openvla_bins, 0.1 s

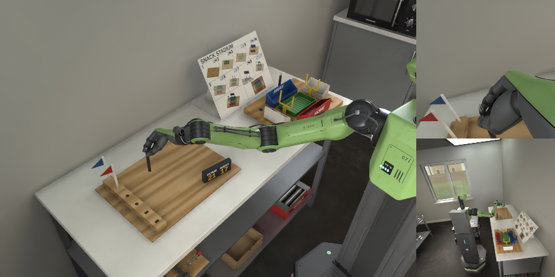R -218 48 1315, -68 71 17, -46 -60 66, 6, tips 15 37 124, 21 58 126, 4 58 125, -12 52 122. Base. Camera 1917, 0 -76 -65

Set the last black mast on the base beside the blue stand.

128 128 128 128 128 128 0 128 128 128 128 128 128 128 128 128 128 128 128 108 128 121
